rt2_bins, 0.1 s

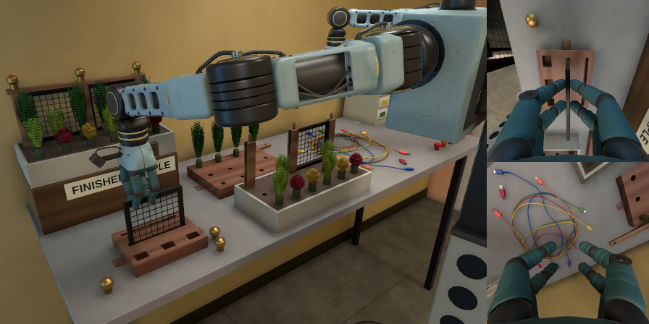R 483 -288 254, 0 0 -100, 64 77 0, 32, tips 19 -24 131, 19 24 131, -19 24 131, -19 -24 131. L 467 502 139, 0 0 -100, 98 -18 0, 3, tips 19 9 132, 19 -10 133, -19 -10 132, -19 11 131. Base. Camera -190 871 552, 63 -66 -41, -73 -69 0

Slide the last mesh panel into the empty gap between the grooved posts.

0 128 128 128 128 128 128 182 128 128 128 128 128 128 128 128 128 128 128 128 128 128 129 128 128 128 254 128 126 127 128 131 127 128 129 127 128 128 128 128 128 128
